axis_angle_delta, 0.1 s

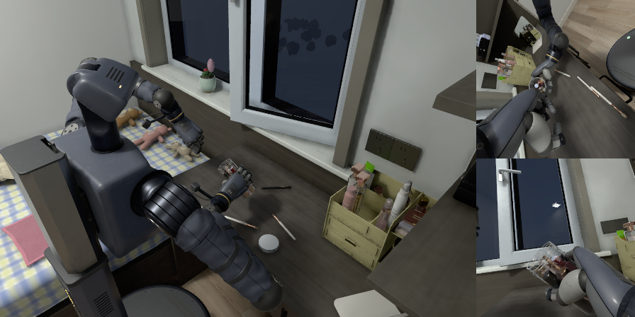R 467 -51 139, 73 59 -35, 65 -41 64, 36, tips 14 22 125, 20 81 127, 4 63 125, -12 78 122, -28 82 109. L 405 111 209, 36 16 -92, 5 98 19, 10, tips 18 -29 106, 18 -65 108, 6 -43 74, -10 -41 66, -21 -39 59. Base. Camera -226 -704 880, 60 55 -57, 68 -74 0

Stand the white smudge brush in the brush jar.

right position: 0.0 0.0 0.0; rotation: -0.85 0.43 -0.31 0.1; gripper: 2.0; thumb: 0.0 3.2 -0.8; index: 0.1 -1.0 0.0; middle: 0.0 -1.0 -0.3; ring: 0.0 -0.5 -0.1; little: 0.0 -0.7 0.1
left position: -1.1 0.3 -1.1; rotation: 0.10 0.09 -0.99 16.7; gripper: 1.0; thumb: 0.0 0.0 0.0; index: 0.0 0.0 0.0; middle: 0.0 0.0 0.0; little: 0.0 0.0 0.0
base: 0.0 0.0 0.0
